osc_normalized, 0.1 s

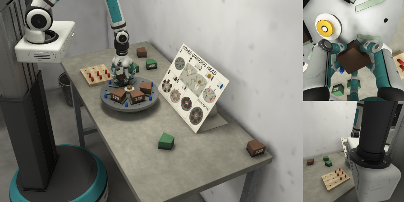R 418 111 110, 0 0 -100, -49 87 0, 62, tips 0 -39 147, 34 -10 147, 21 33 147, -21 33 147, -35 -10 147. Base. Camera 630 -1442 1082, -3 81 -58, 100 5 2

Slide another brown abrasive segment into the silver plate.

[0.000, 0.002, 0.026, 0.000, 0.000, 0.000, 0.18, 0.000, -0.015, 0.000, 0.020, -0.008, 0.001, 0.011, 0.013, 0.000, -0.010, 0.013, 0.000, -0.020, -0.008, 0.001, 0.000, 0.000, 0.000]
